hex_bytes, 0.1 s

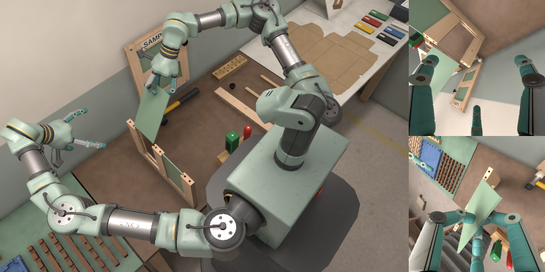R -189 816 696, -36 87 -34, 63 50 60, 1, tips 0 -11 132, 6 5 132, -5 5 132. L -433 871 567, 37 79 49, -78 55 -30, 142, tips 0 82 147, 72 -42 146, -72 -42 146. Base. Camera 1233, -3 84 54, 100 3 0

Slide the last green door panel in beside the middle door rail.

7FF81A82C800800800FAA800800800800800800800800800800800800800800800000800800800800800800800800800800800800
